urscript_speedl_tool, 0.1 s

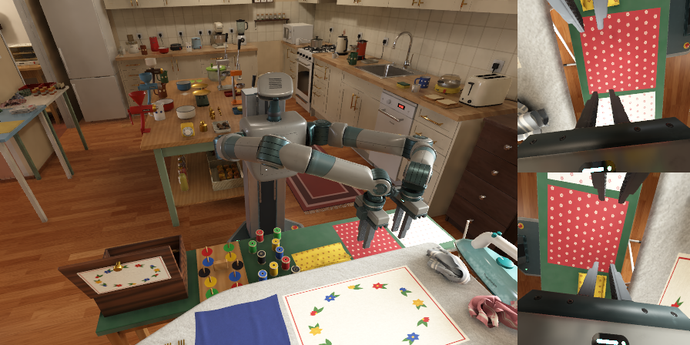R 358 767 724, 0 100 0, 26 0 -97, 25. L 501 767 768, 0 100 0, -27 0 96, 26. Base. Camera 1633, -2 54 84, 100 3 0

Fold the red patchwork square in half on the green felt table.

speedl(in_tool([-0.021, -0.208, 0.026, -0.01, 0.06, 0.09]), a=5) # right
rq_move(194) # right
speedl(in_tool([0.006, 0.194, 0.028, 0.00, 0.00, 0.04]), a=5) # left
rq_move(195) # left
set_base([0.000, 0.000, 0.00])
